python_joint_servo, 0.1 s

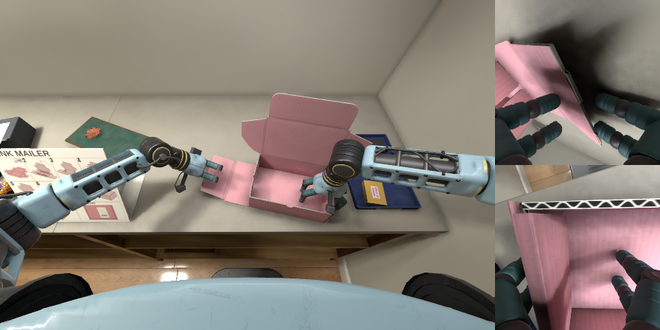R joints 72 61 -103 120 66 -72 -12, 364 -230 18, 0 -4 -100, 24 97 -4, 93, tips 19 -54 131, 19 54 131, -19 54 131, -19 -54 131. L joints 37 50 -63 101 -103 48 98, 458 107 16, 18 -58 -80, 51 74 -42, 34, tips 19 26 110, 19 -25 109, -19 -25 109, -19 27 111. Torso joints 771. Base. Head 0 58. Camera 118 -1 607, 53 0 -85, 0 -100 0
right.servo_j([1.250, 1.064, -1.798, 2.086, 1.150, -1.256, -0.215])
right.gripper.move(0.093)
right.move_thumb(0.019, -0.054, 0.131)
right.move_index(0.019, 0.054, 0.131)
right.move_middle(-0.019, 0.054, 0.131)
right.move_ring(-0.019, -0.054, 0.131)
left.servo_j([0.642, 0.879, -1.104, 1.763, -1.791, 0.835, 1.703])
left.gripper.move(0.034)
left.move_thumb(0.019, 0.026, 0.110)
left.move_index(0.019, -0.025, 0.109)
left.move_middle(-0.019, -0.025, 0.109)
left.move_ring(-0.019, 0.027, 0.111)
torso.move(0.771)
base.move(0.000, 0.000, 0.000)
head.move(-0.001, 1.011)

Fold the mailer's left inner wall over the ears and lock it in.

right.servo_j([1.243, 1.015, -1.814, 2.053, 1.134, -1.291, -0.194])
right.move_index(0.019, 0.055, 0.132)
right.move_middle(-0.019, 0.057, 0.131)
left.servo_j([0.578, 0.900, -1.092, 1.851, -2.018, 0.731, 1.998])
left.gripper.move(0.035)
left.move_thumb(0.019, 0.027, 0.111)
left.move_middle(-0.019, -0.025, 0.110)
left.move_ring(-0.019, 0.025, 0.109)
torso.move(0.770)
